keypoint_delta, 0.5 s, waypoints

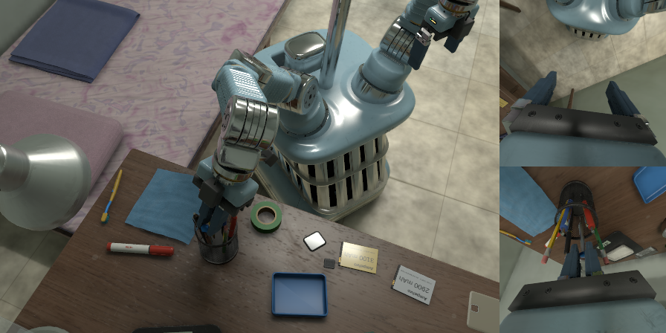R -72 730 344, -32 90 -30, 75 4 -66, 14. L 397 702 735, 0 100 0, 87 0 50, 94. Camera 878, 0 84 53, 100 0 0

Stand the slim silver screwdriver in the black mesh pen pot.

R493522493513506507506505513 L500500500500500500500500500
